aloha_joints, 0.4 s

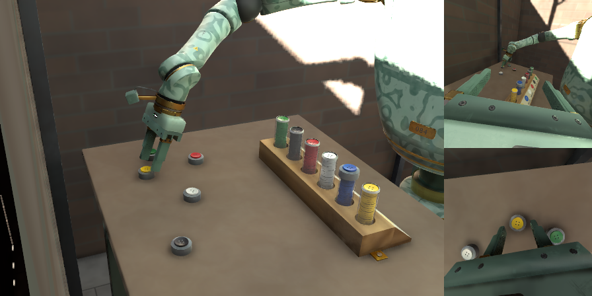R joints 76 51 -94 74 -128 59 24, 593 -391 38, 37 -5 -93, -12 -99 0, 52. L joints 4 53 0 117 -68 73 -98, 380 201 269, 14 -99 -7, -99 -13 -10, 110. Torso joints 359. Base. Camera 1056 435 562, -56 -69 -46, -78 62 2
[0.067, 0.923, 0.002, 2.045, -1.179, 1.279, -1.710, 1.00, 1.323, 0.890, -1.634, 1.290, -2.234, 1.024, 0.418, 0.47, 0.359, 0.000, 0.000, 0.000]

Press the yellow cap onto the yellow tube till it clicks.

[0.068, 0.923, 0.002, 2.044, -1.178, 1.280, -1.711, 1.00, 1.285, 0.839, -1.624, 1.195, -2.208, 0.977, 0.391, 0.48, 0.359, 0.000, 0.000, 0.000]
